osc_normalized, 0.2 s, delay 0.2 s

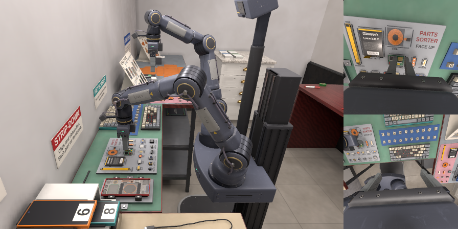R 395 -207 325, 0 0 -100, 0 -100 0, 110. L 507 63 33, 0 0 -100, -1 -100 0, 20. Base. Camera 355 907 604, -5 -90 -44, -100 4 3

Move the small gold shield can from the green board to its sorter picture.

[0.000, 0.000, 0.000, 0.000, 0.000, 0.000, -1.00, 0.001, 0.003, -0.028, 0.000, 0.000, 0.000, 0.63, 0.000, 0.000, 0.000]
